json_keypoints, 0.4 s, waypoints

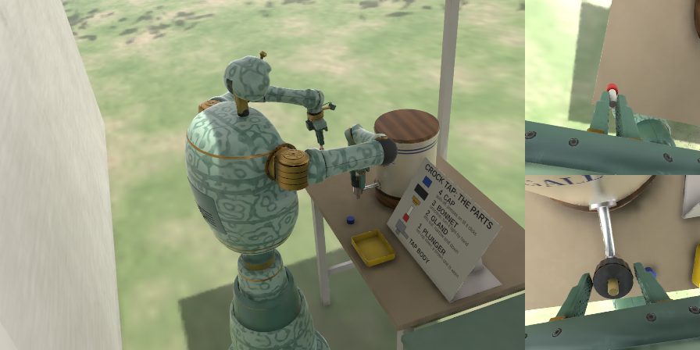R 460 -58 121, -1 0 -100, -24 -97 0, 61. L 503 212 173, 9 -3 -100, -31 -95 0, 11. Base. Camera -660 -1300 1341, 41 72 -56, 82 -56 -13
{"right": {"points": [460.6, -57.9, 241.2, 469.7, -19.1, 121.1, 450.1, -97.2, 121.3]}, "left": {"points": [492.4, 216.0, 292.4, 498.3, 197.8, 173.0, 507.8, 226.9, 172.9]}, "base": [0.0, 0.0, 0.000]}

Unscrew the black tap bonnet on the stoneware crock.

{"right": {"points": [460.5, -58.9, 241.0, 496.4, -41.9, 120.8, 423.0, -75.1, 121.2]}, "left": {"points": [492.3, 216.2, 293.0, 499.9, 202.9, 173.6, 506.1, 222.1, 173.6]}, "base": [-0.1, 0.2, 0.000]}
